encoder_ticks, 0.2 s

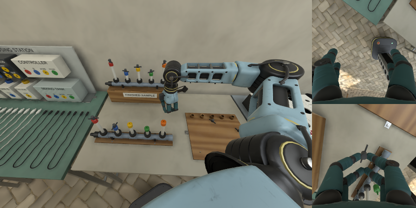R joints 107 70 -110 120 -87 85 56, 411 -277 954, 0 -1 -100, -99 13 0, 7, tips 19 -12 130, 19 12 131, -19 6 128, -19 -5 128. L joints 126 95 -102 127 -78 111 -56, 328 376 1068, 0 0 -100, 0 -100 0, 112, tips 19 66 131, 19 -66 131, -19 -66 131, -19 66 131. Torso joints 689. Base. Head -29 47. Camera 122 -39 1389, 59 -34 -73, -49 -87 0
3270,2840,801,3409,1059,3011,2688,7,19,-12,130,19,12,131,-19,6,128,-19,-5,128,3481,3126,889,3488,1165,3309,1415,112,19,66,131,19,-66,131,-19,-66,131,-19,66,131,689,0,0,2048,1714,2581

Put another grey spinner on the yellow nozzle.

3272,2675,849,3371,1123,3014,2735,0,19,-1,126,19,-5,123,-19,-2,123,-19,3,124,3482,3127,890,3487,1166,3310,1415,112,19,66,131,19,-66,131,-19,-66,131,-19,66,131,689,0,0,2048,1715,2581
